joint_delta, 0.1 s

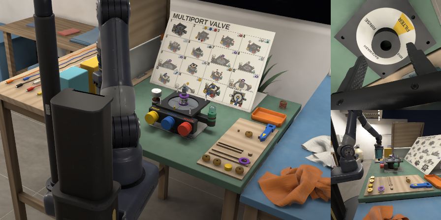R joints -31 27 96 0 57 151, 408 211 88, 0 0 -100, -87 49 0, 67. Torso joints 479. Base. Camera -966 -470 870, 84 27 -48, 32 -95 4

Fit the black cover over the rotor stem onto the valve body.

R500527516500457500500 B500500500
